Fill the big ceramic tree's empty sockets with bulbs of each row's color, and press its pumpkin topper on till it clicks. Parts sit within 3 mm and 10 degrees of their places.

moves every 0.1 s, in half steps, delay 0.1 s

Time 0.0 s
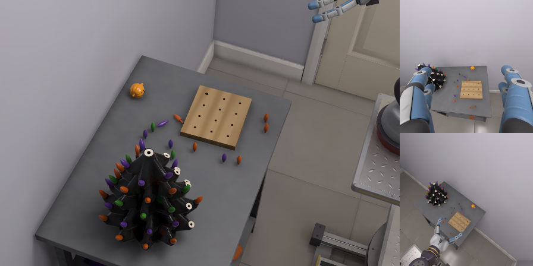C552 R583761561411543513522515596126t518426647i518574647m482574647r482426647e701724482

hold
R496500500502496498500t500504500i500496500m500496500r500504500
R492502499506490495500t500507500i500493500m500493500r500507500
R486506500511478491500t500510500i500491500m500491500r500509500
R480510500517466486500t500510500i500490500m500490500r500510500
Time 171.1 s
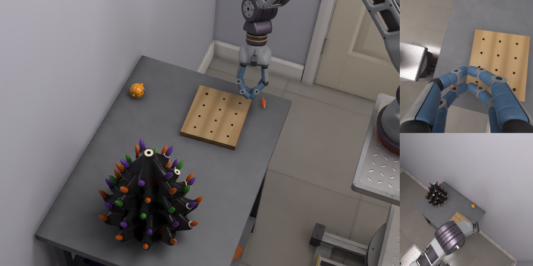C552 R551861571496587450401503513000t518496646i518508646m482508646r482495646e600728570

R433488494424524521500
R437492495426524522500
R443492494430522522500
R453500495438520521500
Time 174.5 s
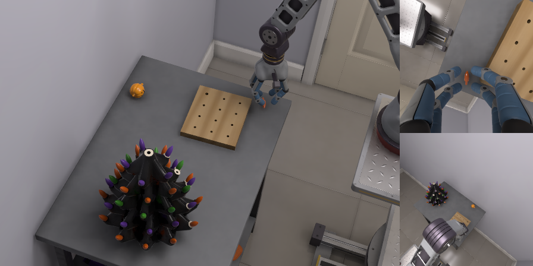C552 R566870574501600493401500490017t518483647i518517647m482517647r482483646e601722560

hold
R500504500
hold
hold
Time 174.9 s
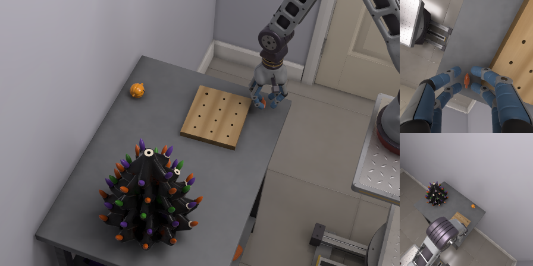C552 R566873574501600494401500490017t518483647i518517647m482517647r482483646e599724561

R500502500
R500506498
R500508498
R500510498
R500510500
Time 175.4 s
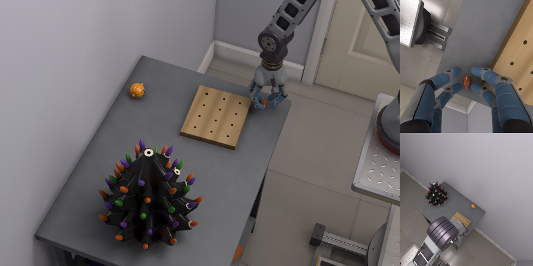C552 R566875573501600493401500490017t518483647i518517647m482517647r482483646e598725561

R498510500
R498510500
R498512500
R500512500
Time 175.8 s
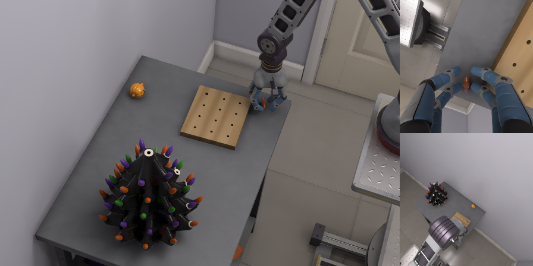C552 R566877573501600493401500490017t518483647i518517647m482517647r482483646e597726562

R500510500
R502508500
R500508500
R500508500
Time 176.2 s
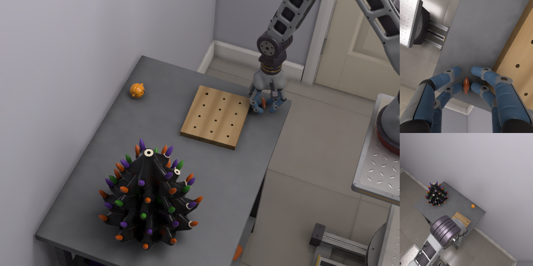C552 R566879573501600493401500490017t518483647i518517647m482517647r482483646e595728562

R500506500
R500504500
R500500500
Rm500501500
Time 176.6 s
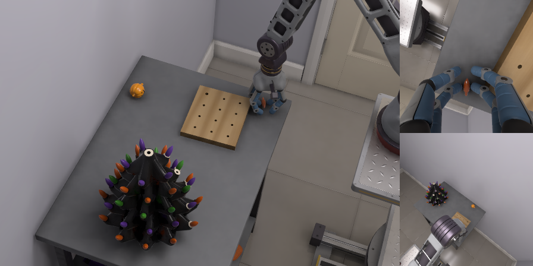C552 R566880573501600493401500490017t518483647i518517647m482516646r482483646e594728563

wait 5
R502500500
hold
R504502500
hold
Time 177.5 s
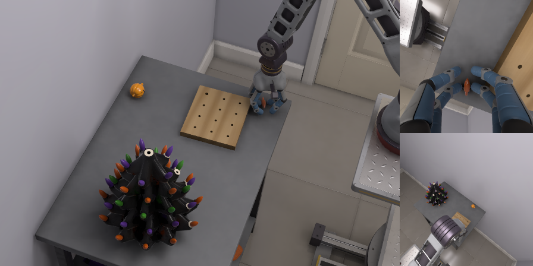C552 R566880573501600493401500490017t518483647i518517647m482517646r482483646e595728563

R502504502
hold
R502504500
R500500500
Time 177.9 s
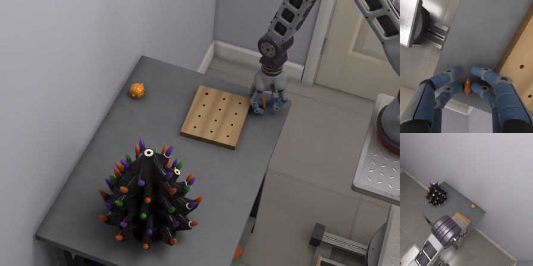C552 R566880573501600494401500490017t518483647i518517647m482517646r482483646e594729563

hold
hold
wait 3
Rt500503500i500497500m500498500r500502500
Rt500505500i500495500m500496500r500504500
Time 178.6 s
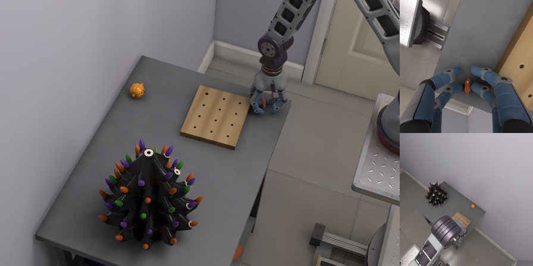C552 R566880573501600494401500490017t518483647i518517647m482517646r482483646e595729563

Rt500505500i500494500m500496500r500504500
Rt500505500i500494500m500496500r500504500
Rt500505500i500494500m500496500r500505500
Rt500505500i500494500m500500501r500500501
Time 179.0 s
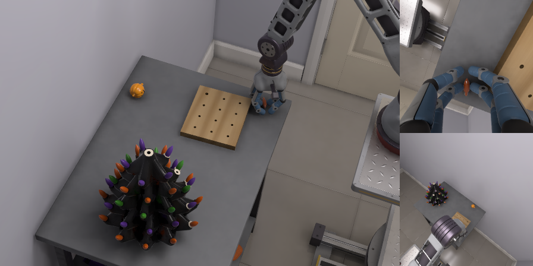C552 R566880573501600494401500490006t518489647i518511647m482514646r482487647e595729563

Rt500505500i500495500m500501500r500499500
Rt500502499i500495498m500494498r500506498
R500498498t500505497i500491495m500489496r500511496
R500486500t500501498i500496497m500494498r500506498
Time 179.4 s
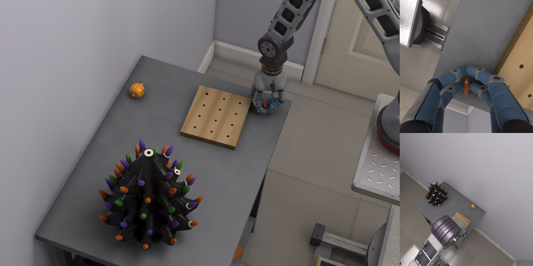C552 R566880573501600494401500490000t518493647i518507647m482513647r482488647e595728563

R500468500
R498446500498500500500
R492440501492502499500t500502499
R478446500480508498500
